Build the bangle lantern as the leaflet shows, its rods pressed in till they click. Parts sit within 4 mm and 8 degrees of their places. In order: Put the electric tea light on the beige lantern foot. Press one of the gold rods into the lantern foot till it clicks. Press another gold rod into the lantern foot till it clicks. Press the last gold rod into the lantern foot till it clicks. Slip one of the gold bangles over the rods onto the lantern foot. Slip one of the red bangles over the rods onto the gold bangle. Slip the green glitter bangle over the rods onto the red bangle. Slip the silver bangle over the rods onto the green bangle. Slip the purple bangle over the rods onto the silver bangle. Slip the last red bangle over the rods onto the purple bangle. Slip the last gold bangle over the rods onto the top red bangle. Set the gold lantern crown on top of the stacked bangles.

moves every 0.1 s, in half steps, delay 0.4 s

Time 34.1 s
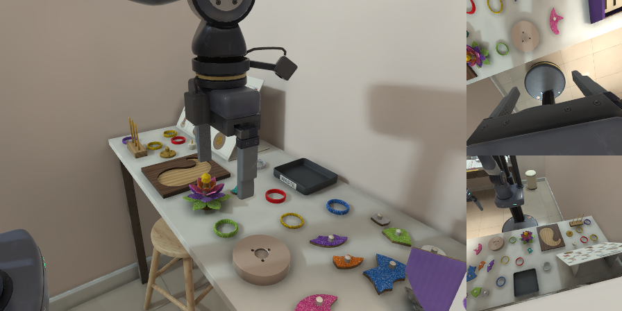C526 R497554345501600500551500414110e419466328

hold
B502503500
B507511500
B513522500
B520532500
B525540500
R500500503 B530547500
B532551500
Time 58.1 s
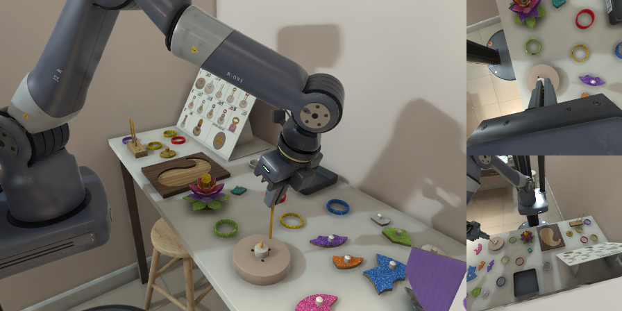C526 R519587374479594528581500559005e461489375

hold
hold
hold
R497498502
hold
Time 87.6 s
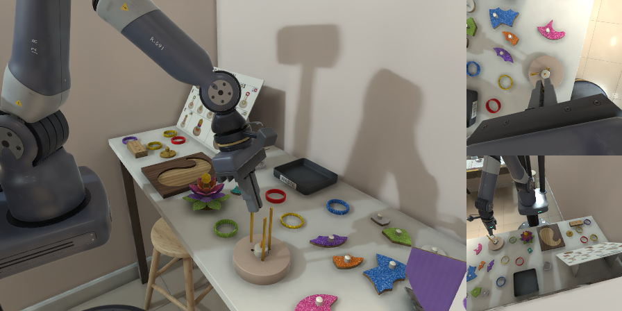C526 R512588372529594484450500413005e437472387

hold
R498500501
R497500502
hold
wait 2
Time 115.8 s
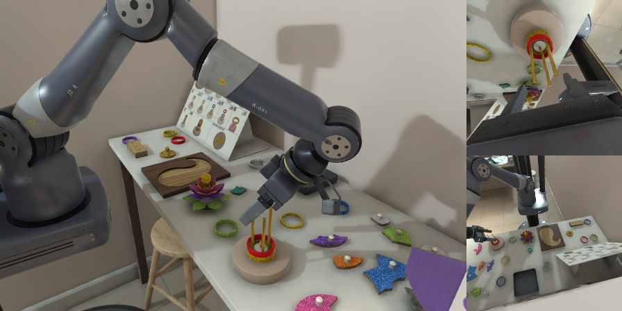C526 R508589380452583528450500413077e465493379

R473558536495500491500
R483540521498500494500
R492522509
R498510501
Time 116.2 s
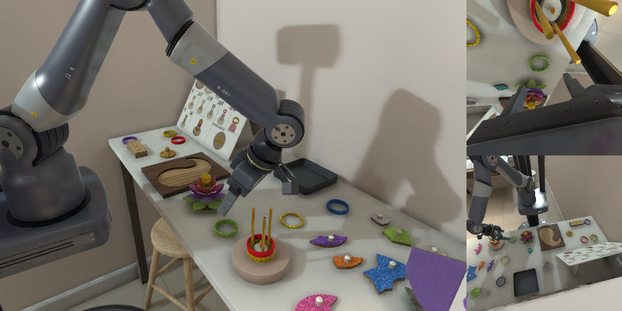C526 R498602395461590522451499413077e462489387

hold
hold
hold
hold
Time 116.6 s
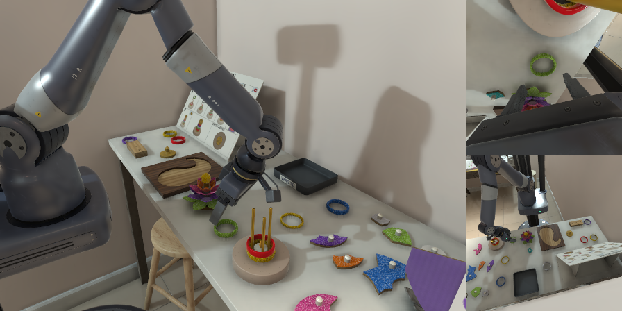C526 R495610400464591520451500413077e464491389

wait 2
R499518493
R502538486
R501540489
R499530496499500498477
R497518500
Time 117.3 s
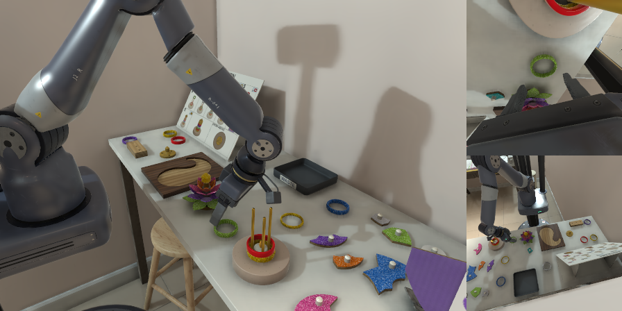C526 R495611399464591520451500413077e465492389

R498508501
R500502500
hold
hold
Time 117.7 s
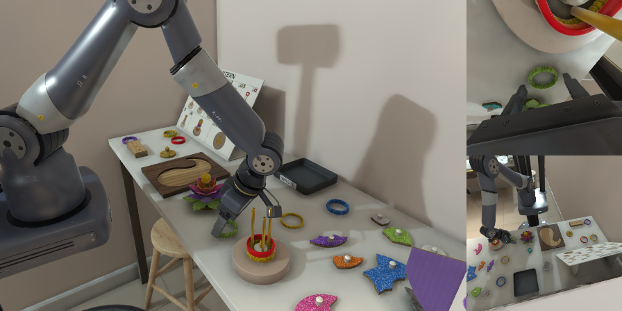C526 R495619398464591520450500413067e469496388

R499478498500500500494
R499452498
R502422496
R507402489
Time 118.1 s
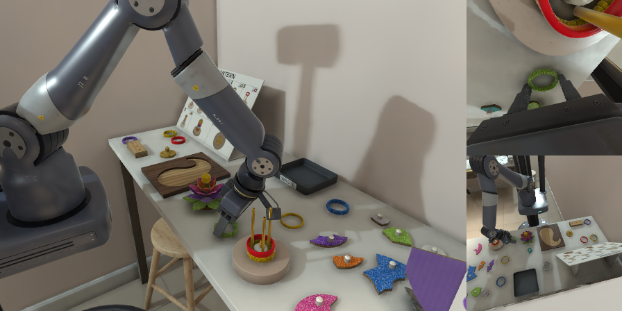C526 R495619398465591520451500413058e469496388

R514392479
R521400468
R533410454
R545422440
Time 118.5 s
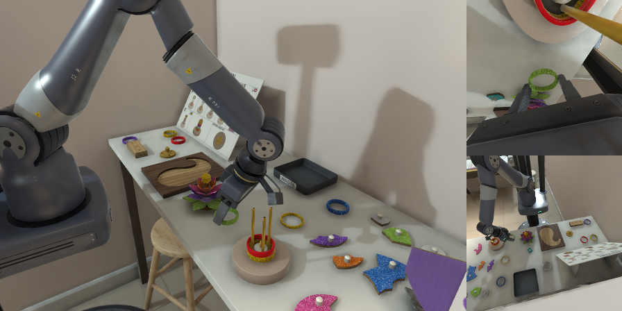C526 R496604396465592520450500413058e460487387

R554446426
R557472420
R547498433
R533514454
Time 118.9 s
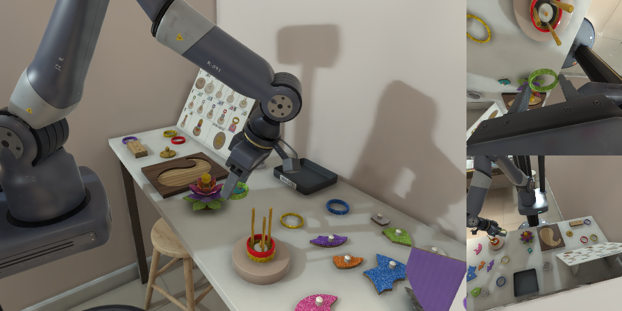C526 R503584387465592520450500413058e455483384

R517516477
R504510492
hold
hold
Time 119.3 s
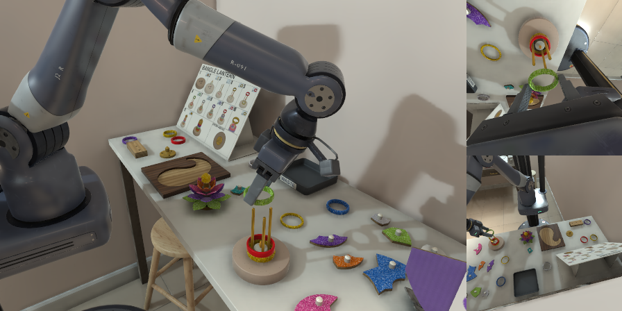C526 R513582373464591520450500413058e461489377

R498500501
hold
hold
hold
hold
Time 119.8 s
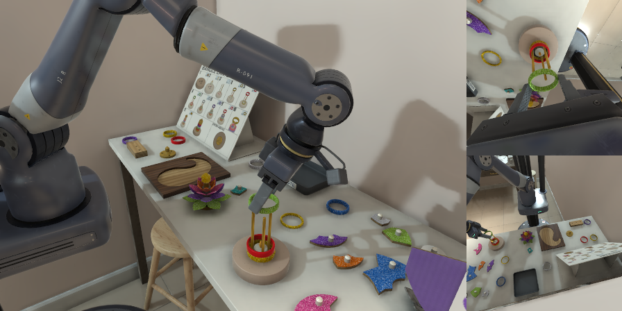C526 R514583372465591520450500413058e462490376

hold
R497506500
R496514498
R496518498
R499518498
R500528500
R498542501
R498556501
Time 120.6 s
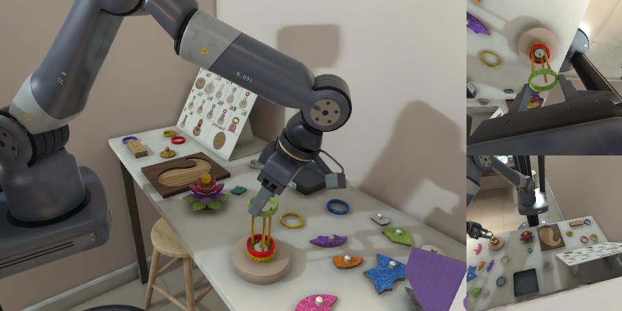C526 R514586372464591520451500413058e463491376

R497562500
R497558500
R498548501
R500532500
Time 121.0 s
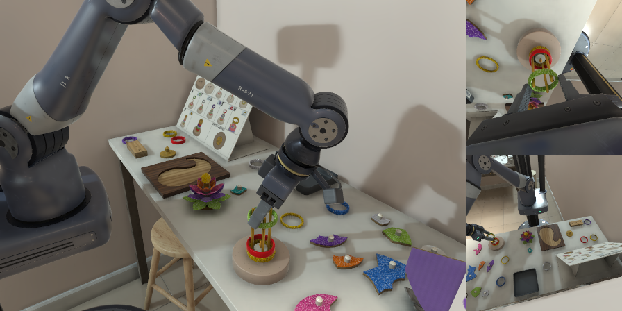C526 R514593372464591520451500413058e465493376

R498518501
R498506501502500499500
hold
hold
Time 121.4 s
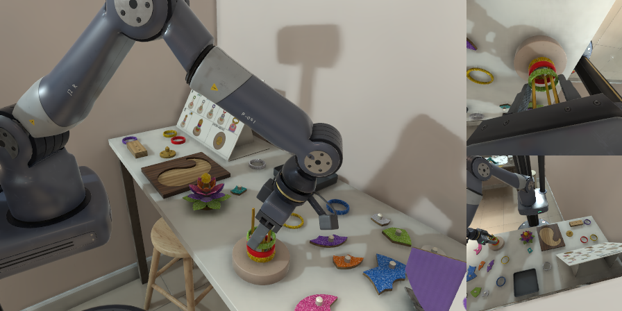C526 R514606372464591520451499413058e470500375

R497502500500500500514
hold
hold
R500498500
R500486500
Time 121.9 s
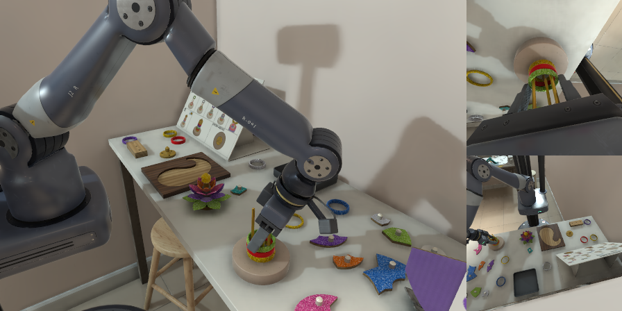C526 R514606372464591520451500413058e470500375

R498464501
R499436506
R499412516
R501408537500500500504
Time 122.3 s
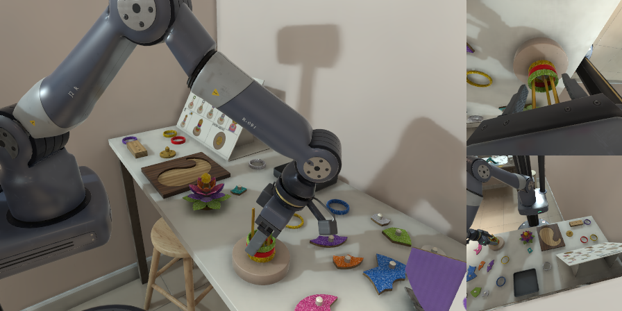C526 R514606372464591520451500413072e470500375

R501422567
R503450589
R503482602
R502506607
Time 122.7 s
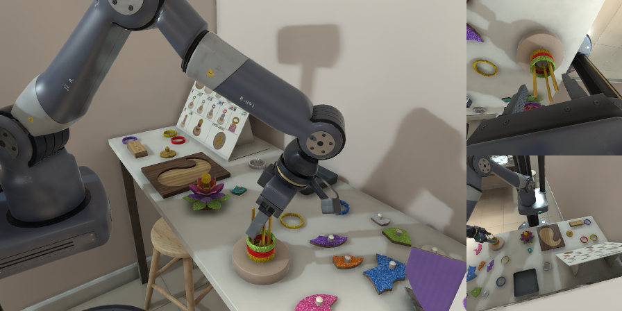C526 R514591374465591520450500413073e464492378

R504522606
R504528606
R504530606
R502530604
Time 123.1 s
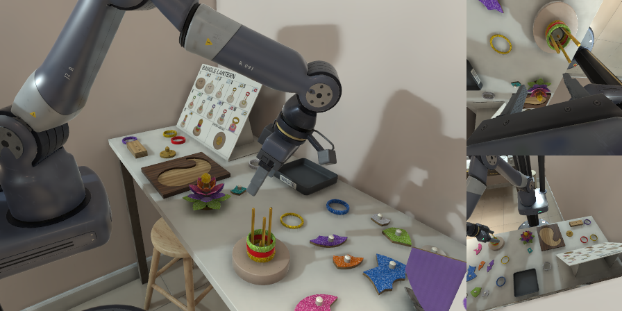C526 R515583391465591520451500413076e462489385

R504530603
R504530603
R504530606
R502530604
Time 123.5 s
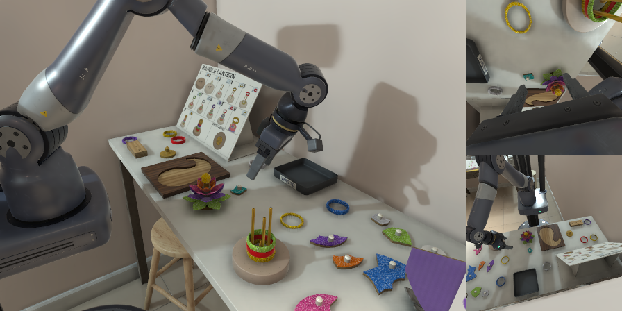C526 R516589418464591520451500413076e465493399

R504528603
R505530605
R504530606
R503528602
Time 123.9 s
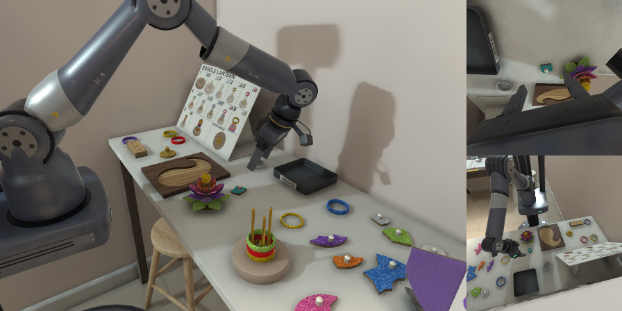C526 R517596441464591520451499413076e469500411

R503528602
R504528590
R503526569
R502520542
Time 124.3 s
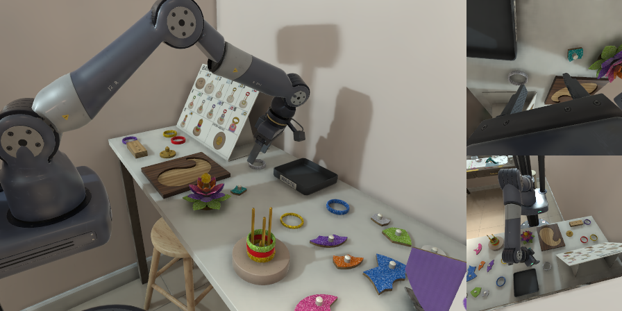C526 R518603464464591520451500413076e472511424

R499512516
R498506501
hold
hold
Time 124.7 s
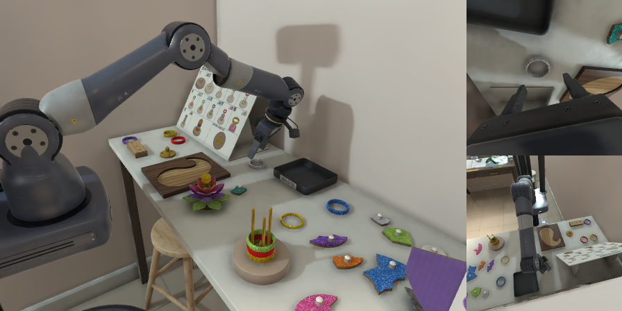C526 R519609482464591520451500413076e473522433

hold
hold
R500498497
R499498496
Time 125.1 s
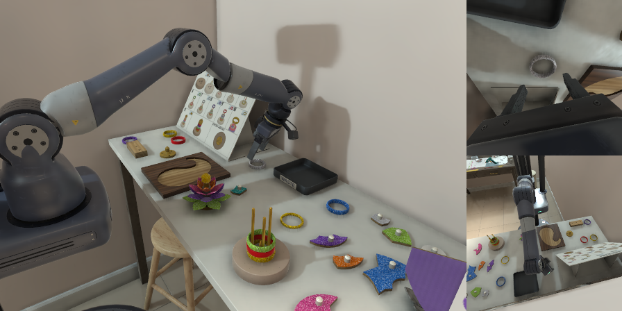C526 R519610483464591520451500413076e473523433

R499498496
hold
hold
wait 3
R502518493
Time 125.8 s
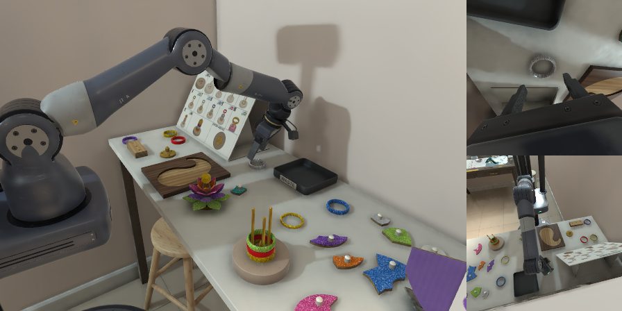C526 R519610483464591520451500413076e473522433

R503536488
R503538490
R499528496500500500478
R499518498
R499508498
hold
